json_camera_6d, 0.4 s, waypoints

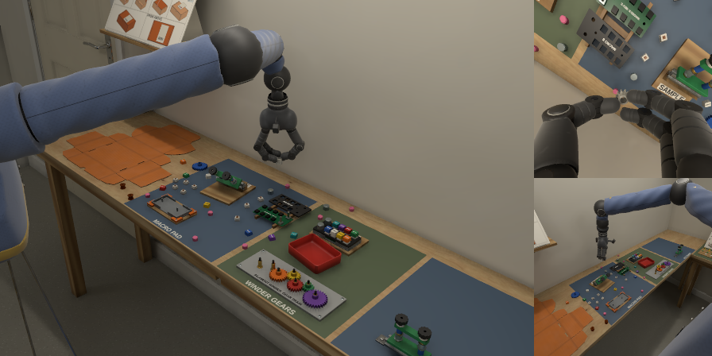R 38 -59 1716, 4 85 53, -99 -6 16, 4, tips 0 -16 158, 15 14 161, -15 6 160. Base. Camera 1699, 1 -87 -49
{"arm": {"position": [0.038, -0.059, 1.716], "rotation": [-0.168, 0.523, -0.835, -0.985, -0.058, 0.162], "gripper": 0.004, "thumb": [0.000, -0.016, 0.158], "index": [0.015, 0.014, 0.161], "middle": [-0.015, 0.006, 0.160]}, "base": [0.000, 0.000, 0.000]}

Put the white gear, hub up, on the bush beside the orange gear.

{"arm": {"position": [0.054, -0.005, 1.616], "rotation": [-0.574, 0.449, -0.685, -0.816, -0.247, 0.522], "gripper": 0.001, "thumb": [0.000, -0.014, 0.158], "index": [0.015, 0.011, 0.160], "middle": [-0.015, 0.006, 0.160]}, "base": [0.000, 0.000, 0.001]}
